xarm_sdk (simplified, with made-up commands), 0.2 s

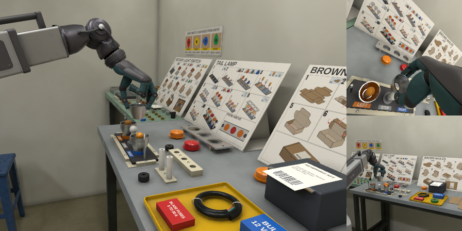R 609 319 132, 2 1 -100, 100 -1 2, 46, tips 15 15 122, 24 76 123, 6 77 123, -8 28 65, -17 31 57. Base. Camera 638 -459 282, 10 97 -23, 100 -9 3
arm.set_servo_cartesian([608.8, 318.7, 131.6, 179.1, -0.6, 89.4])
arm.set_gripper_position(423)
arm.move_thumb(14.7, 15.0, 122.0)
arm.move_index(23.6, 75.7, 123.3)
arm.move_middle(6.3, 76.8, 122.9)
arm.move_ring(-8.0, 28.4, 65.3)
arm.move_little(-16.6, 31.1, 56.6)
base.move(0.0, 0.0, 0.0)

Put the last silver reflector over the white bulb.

arm.set_servo_cartesian([598.6, 305.1, 117.6, 179.3, -0.1, 87.4])
arm.set_gripper_position(287)
arm.move_thumb(16.0, 27.6, 119.8)
arm.move_index(22.8, 69.4, 122.4)
arm.move_middle(6.3, 71.1, 121.2)
arm.move_ring(-8.1, 28.5, 63.9)
arm.move_little(-15.9, 31.0, 58.0)
base.move(-0.2, 0.1, 0.0)
